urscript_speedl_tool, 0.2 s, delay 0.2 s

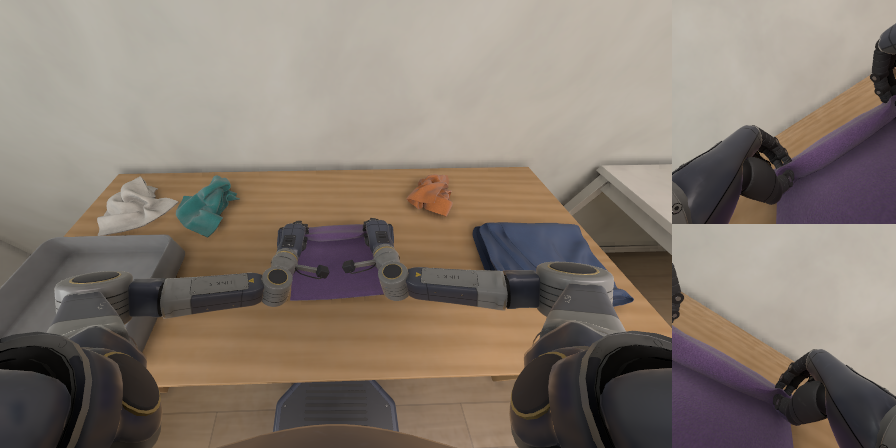R 100 587 423, -10 82 56, 1 -56 83, 4, tips 17 40 123, 21 59 125, 4 58 126, -13 53 122, -28 54 109. L -100 587 409, 10 82 56, 1 56 -83, 5, tips 17 -40 122, 21 -61 125, 4 -60 125, -13 -56 122, -27 -58 109. Base. Head 0 52. Camera 1427, 0 79 62, 100 0 0

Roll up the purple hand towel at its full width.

speedl(in_tool([0.000, -0.003, -0.003, 0.43, -0.01, -0.01]), a=5) # right
rq_move(234) # right
set_thumb([-0.004, -0.063, 0.016]) # right
set_index([-0.003, 0.039, 0.012]) # right
set_middle([0.003, 0.033, 0.010]) # right
set_ring([0.000, 0.035, 0.000]) # right
set_little([0.000, 0.020, 0.000]) # right
speedl(in_tool([-0.001, 0.007, -0.005, -0.48, -0.01, 0.00]), a=5) # left
rq_move(254) # left
set_thumb([-0.004, 0.019, 0.011]) # left
set_index([-0.001, -0.008, 0.007]) # left
set_middle([0.000, -0.010, 0.001]) # left
set_ring([0.000, 0.000, 0.000]) # left
set_little([0.000, 0.000, 0.000]) # left
set_base([0.000, 0.000, 0.00])
set_head([0.00, 0.00])
